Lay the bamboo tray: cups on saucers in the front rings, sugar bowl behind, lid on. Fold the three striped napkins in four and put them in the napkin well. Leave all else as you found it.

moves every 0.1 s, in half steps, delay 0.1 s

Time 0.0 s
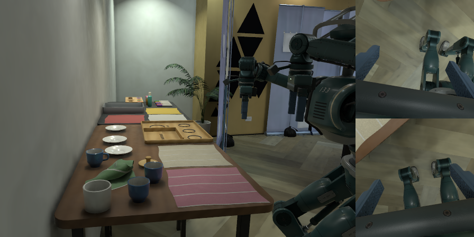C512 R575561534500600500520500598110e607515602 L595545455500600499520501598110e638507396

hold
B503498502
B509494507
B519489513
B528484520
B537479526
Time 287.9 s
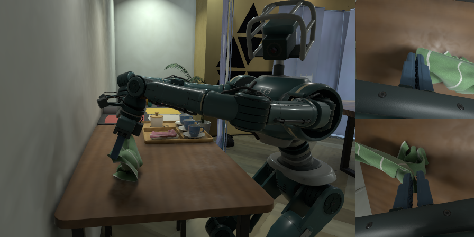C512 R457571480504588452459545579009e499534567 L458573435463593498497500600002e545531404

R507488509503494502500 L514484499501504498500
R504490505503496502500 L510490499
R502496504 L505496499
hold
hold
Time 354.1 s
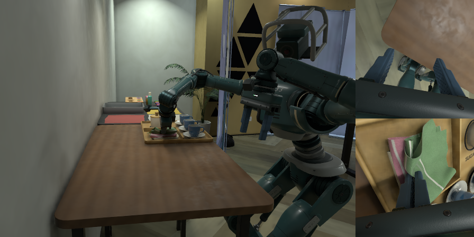C512 R487588564489581558485441580003e529524596 L559556440483598496449494586066e621528396

R498496503
R500492500
R502488497e503484495
R502484492e503478488
R502484489e504478489
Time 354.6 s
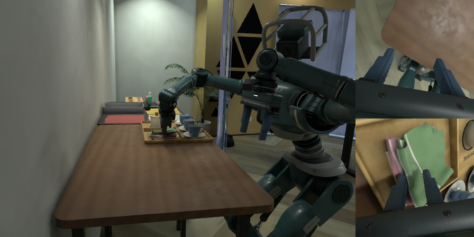C512 R487586564489581558485441580027e529523596 L559556440483598496449494586066e621528396

R502482485498498499500
R503482483496500500500
R502478480493500500500
R503478479491500499500
R504480481488500497500
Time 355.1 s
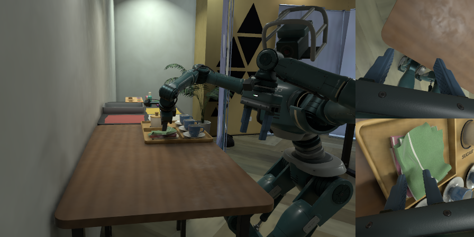C512 R487581560489583555485444581027e530519594 L559556440483598496449494586066e621528396

R503480488488500497539
R502478497486500496500
R504476505483500497500
R505474515479500497500
R506474522474500496500
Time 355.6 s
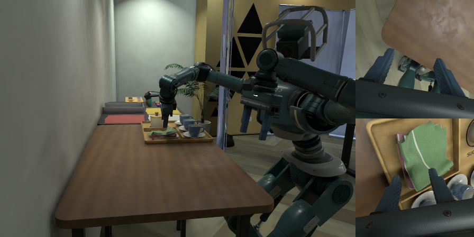C512 R488575558491589545484455588050e531516598 L559556440483598496449494586066e621528396

R506474529471500494500
R508474533471500494500
R510474534471500494500
R510474534471500494500
R508476530475500495500
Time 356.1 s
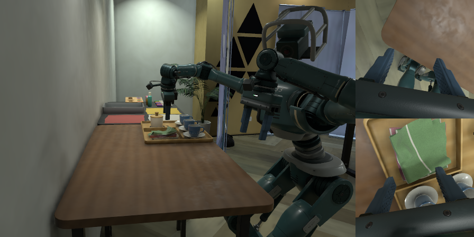C512 R490568565496598520482480596066e537516616 L559556440483598496449494586066e621528396

R507480527477500496500
R506484522481500496500
R504488516488500497500
R502494508494500499500
hold
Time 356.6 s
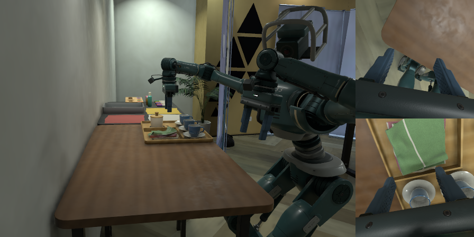C512 R492563572500600501481499598066e542518627 L559556440483598496449494586066e621528396

hold
hold
R500512504
R500524507
R498536511
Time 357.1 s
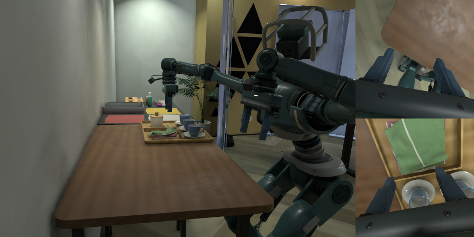C512 R492564573500600500481500598066e543519628 L559556440483598496449494586066e621528396

R500542512
R499548513e506514513
R501550514e506512513
R499546513
R500542512
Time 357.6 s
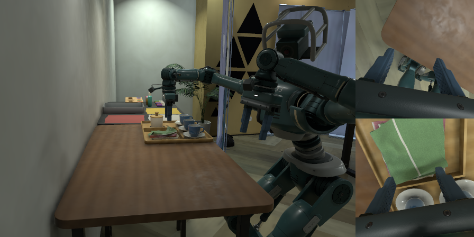C512 R492576576500600500481500598066e544523631 L559556440483598496449494586066e621528396

R499532509
R500524507
R500512504
hold
hold
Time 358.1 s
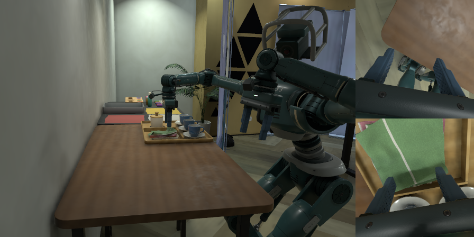C512 R492583578500600500481500598066e544526633 L559556440483598496449494586066e621528396

R500502500
R503506499
R504508500500502500500
R504510500
R503512502
R503512502
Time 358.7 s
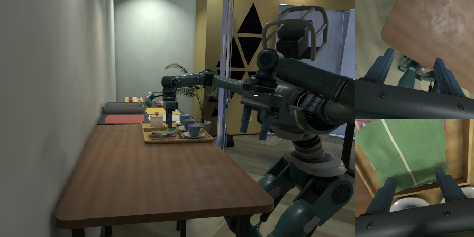C512 R492584578500600500482500598066e544527633 L559556440483598496449494586066e621528396

R504510500
R504510500
R504510500
R504510500
R504512500
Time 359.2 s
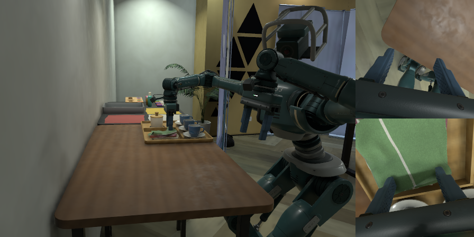C512 R494587578500600500482500598066e545528634 L559556440483598496449494586066e621528396

R504512500
R503510502
R503510502
R504510500
R504510500
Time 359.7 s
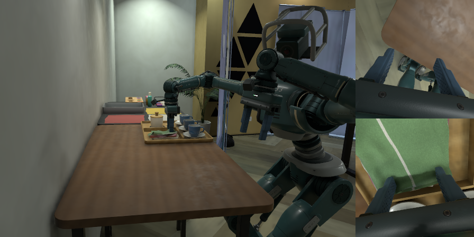C512 R495590579500600500482500598066e545529635 L559556440483598496449494586066e621528396

R504510500
R504512500
R504512500
R504510500
R504510500
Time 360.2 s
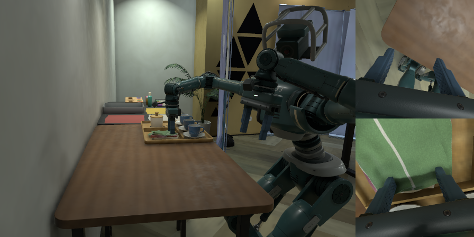C512 R496593579500600500482500598066e546530635 L559556440483598496449494586066e621528396

hold
hold
R500502500
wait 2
R500498500
R500492500
R500484500500498500500
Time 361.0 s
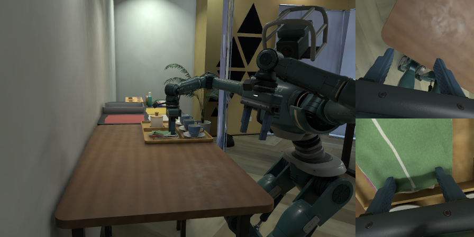C512 R496594579500600500482500598066e546530636 L559556440483598496449494586066e621528396

R500478500
R500472500
R501466498
R502460497
R502454497e502478497
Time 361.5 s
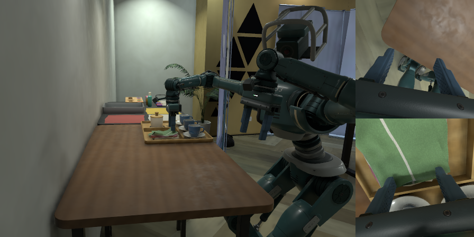C512 R497585579500600500481500598066e546528636 L559556440483598496449494586066e621528396

R501448494e501474494
R502446492
R504446493
R503448495
R503452495
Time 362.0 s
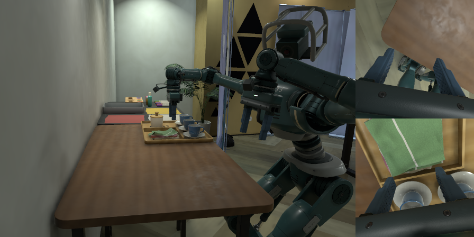C512 R497572577500600500481500598066e547523634 L559556440483598496449494586066e621528396

R500458496
R500466496
R502476497
R501488498
R500496500
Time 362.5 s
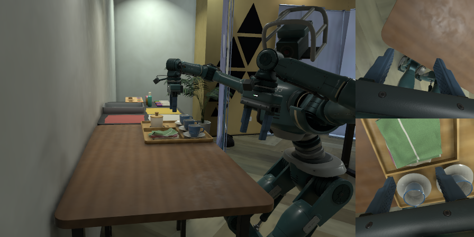C512 R498563576500600500481500598066e546520633 L559556440483598496449494586066e621528396

hold
hold
R503492502499500502500
R508484502500500504500
R511476504499500506500
R511474504499500506500
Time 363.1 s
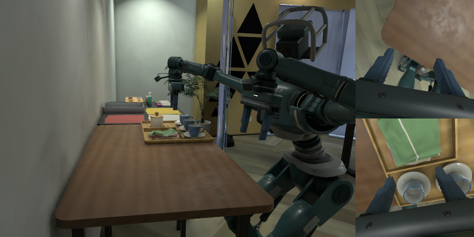C512 R499561576498600500481500598066e547519634 L559556440483598496449494586066e621528396

R515474506499500506500
R516474507499500506511
R521476508499500509500
R524476507498502511500
R529478510497502512500e531492526
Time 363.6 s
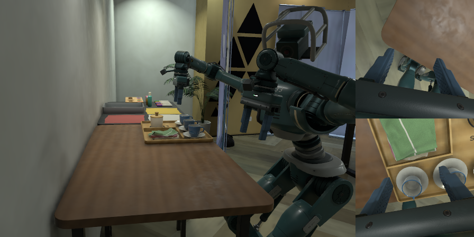C512 R503554578490600499481500598077e551518638 L559556440483598496449494586066e621528396

R534478513496500514500e535498530
R538476514497500517500
R540476515497500517500
R543478514497500517500
R545480515497500517500
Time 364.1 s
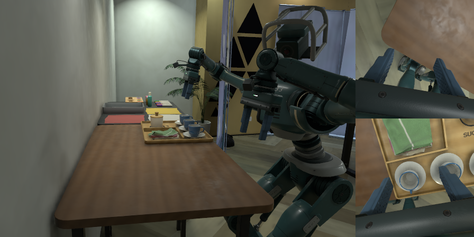C512 R513548582476597495482500598077e561518646 L559556440483598496449494586066e621528396

R542480516497500517500
R538480514498500515500
R535482512499500513500
R532486509498500511500
R524488507498500508500
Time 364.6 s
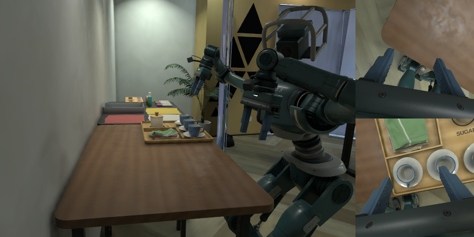C512 R524542586462592493482500598077e570522653 L559556440483598496449494586066e621528396

R518492506499500506500
hold
R503500502
hold
hold
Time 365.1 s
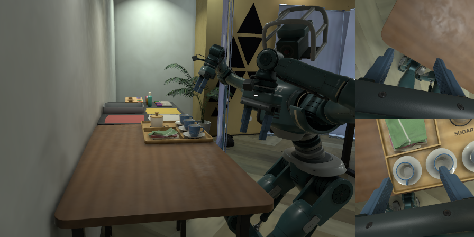C512 R527541587458591492482500598077e573524655 L559556440483598496449494586066e621528396

hold
hold
hold
hold
hold
